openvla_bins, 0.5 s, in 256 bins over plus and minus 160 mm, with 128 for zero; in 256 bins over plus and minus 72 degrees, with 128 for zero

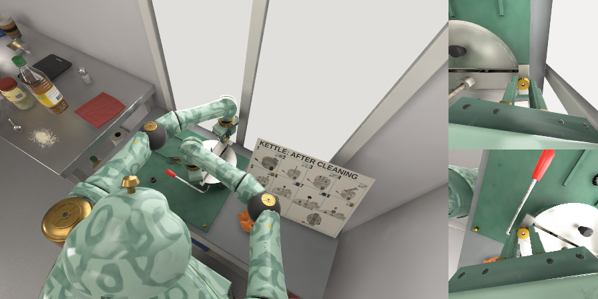R -111 114 926, -2 53 85, -18 -84 52, 23. L 4 -49 1030, -2 52 85, 69 -61 39, 23. Base. Camera 966, 2 -53 -85

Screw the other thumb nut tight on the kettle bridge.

128 128 128 128 117 111 89 128 128 128 129 118 111 89 128 128 128
